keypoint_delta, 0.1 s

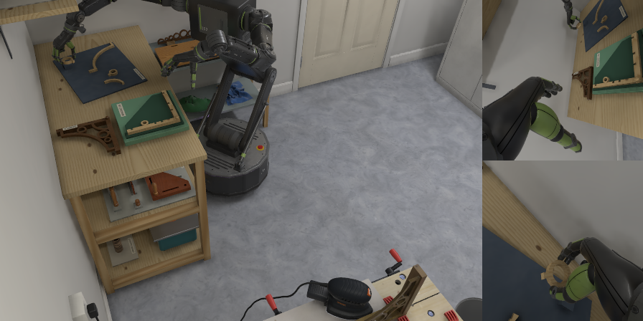R -853 1255 1963, 0 100 0, -79 0 -61, 49, tips 15 13 125, 24 77 125, 6 77 126, -10 41 64, -22 40 58. L -225 1009 1440, -31 91 -28, 85 14 -51, 96, tips 15 12 123, 21 -106 124, 4 -106 125, -13 -107 122, -28 -104 102. Base. Camera 1370, 0 71 71, 100 0 0

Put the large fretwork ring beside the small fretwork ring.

R530498455499499492500499506t500503500i500499500m500499500r500500500l500500500 L500500500 B500500500
